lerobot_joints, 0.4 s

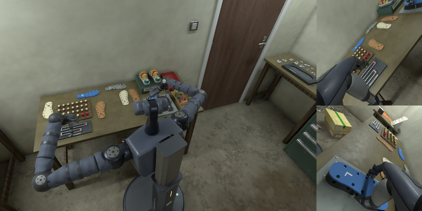R joints 75 71 -78 94 115 -65 -55, 508 -322 25, 1 1 -100, 33 95 1, 57, tips 16 9 125, 23 81 126, 6 83 126, -10 42 57, -22 42 52. L joints 94 83 -74 116 100 -71 -1, 460 331 168, 0 0 -100, -82 57 0, 96, tips 15 12 123, 21 -106 124, 4 -106 125, -13 -107 122, -28 -104 102. Torso joints 588. Base. Camera -463 356 1143, 57 -43 -70, -57 -82 4
{"right_j1.pos": 75.4, "right_j2.pos": 70.8, "right_j3.pos": -77.6, "right_j4.pos": 94.4, "right_j5.pos": 114.9, "right_j6.pos": -64.9, "right_j7.pos": -54.9, "right_grip.pos": 60, "right_thumb_x.pos": 15.8, "right_thumb_y.pos": 9.4, "right_thumb_z.pos": 124.8, "right_index_x.pos": 23.3, "right_index_y.pos": 80.5, "right_index_z.pos": 125.6, "right_middle_x.pos": 6.0, "right_middle_y.pos": 82.7, "right_middle_z.pos": 125.7, "right_ring_x.pos": -10.4, "right_ring_y.pos": 42.1, "right_ring_z.pos": 57.4, "right_little_x.pos": -21.8, "right_little_y.pos": 41.6, "right_little_z.pos": 52.2, "left_j1.pos": 94.4, "left_j2.pos": 83.2, "left_j3.pos": -74.2, "left_j4.pos": 115.6, "left_j5.pos": 100.0, "left_j6.pos": -70.9, "left_j7.pos": -1.0, "left_grip.pos": 100, "left_thumb_x.pos": 15.1, "left_thumb_y.pos": 12.0, "left_thumb_z.pos": 123.1, "left_index_x.pos": 21.1, "left_index_y.pos": -105.7, "left_index_z.pos": 124.2, "left_middle_x.pos": 4.0, "left_middle_y.pos": -106.2, "left_middle_z.pos": 125.3, "left_ring_x.pos": -12.5, "left_ring_y.pos": -106.9, "left_ring_z.pos": 121.6, "left_little_x.pos": -28.1, "left_little_y.pos": -104.4, "left_little_z.pos": 102.2, "t1.pos": 588.5, "forward.pos": 0.0, "left.pos": 0.0, "turn_left.pos": 0.0}

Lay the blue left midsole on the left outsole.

{"right_j1.pos": 72.9, "right_j2.pos": 70.4, "right_j3.pos": -78.0, "right_j4.pos": 93.9, "right_j5.pos": 114.6, "right_j6.pos": -62.5, "right_j7.pos": -56.5, "right_grip.pos": 44, "right_thumb_x.pos": 15.5, "right_thumb_y.pos": 15.7, "right_thumb_z.pos": 124.6, "right_index_x.pos": 23.1, "right_index_y.pos": 77.8, "right_index_z.pos": 125.5, "right_middle_x.pos": 6.8, "right_middle_y.pos": 79.1, "right_middle_z.pos": 124.8, "right_ring_x.pos": -10.6, "right_ring_y.pos": 42.2, "right_ring_z.pos": 57.1, "right_little_x.pos": -21.5, "right_little_y.pos": 41.7, "right_little_z.pos": 52.3, "left_j1.pos": 94.4, "left_j2.pos": 83.2, "left_j3.pos": -74.2, "left_j4.pos": 115.6, "left_j5.pos": 100.0, "left_j6.pos": -70.9, "left_j7.pos": -1.0, "left_grip.pos": 100, "left_thumb_x.pos": 15.1, "left_thumb_y.pos": 12.0, "left_thumb_z.pos": 123.1, "left_index_x.pos": 21.1, "left_index_y.pos": -105.7, "left_index_z.pos": 124.2, "left_middle_x.pos": 4.0, "left_middle_y.pos": -106.2, "left_middle_z.pos": 125.3, "left_ring_x.pos": -12.5, "left_ring_y.pos": -106.9, "left_ring_z.pos": 121.6, "left_little_x.pos": -28.1, "left_little_y.pos": -104.4, "left_little_z.pos": 102.2, "t1.pos": 588.5, "forward.pos": 0.0, "left.pos": 0.0, "turn_left.pos": 0.0}
